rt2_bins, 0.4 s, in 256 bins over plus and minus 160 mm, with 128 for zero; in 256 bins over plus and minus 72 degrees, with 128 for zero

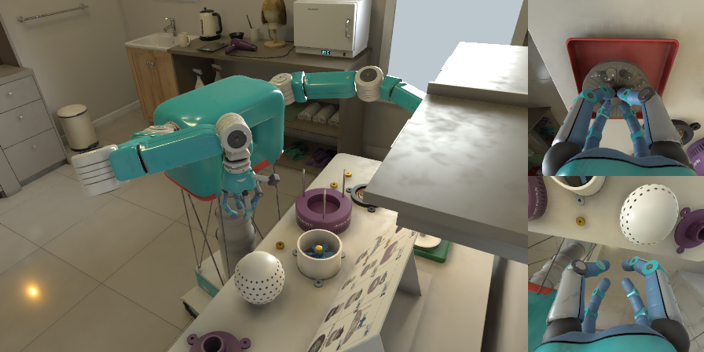R 401 -276 215, 0 0 -100, -38 -92 0, 28, tips 0 -21 123, 20 0 123, 0 21 123, -21 0 123. L 622 388 55, 0 -1 -100, 79 -61 0, 9, tips 0 12 122, 11 0 122, 0 -10 122, -11 0 122. Base. Camera 961 -734 783, -60 58 -55, 72 69 -6

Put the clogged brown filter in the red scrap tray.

0 128 128 128 128 128 128 198 128 128 128 128 128 128 128 128 128 128 128 128 129 124 124 128 128 128 255 128 128 128 128 129 128 128 128 128 128 129 128 128 128 128
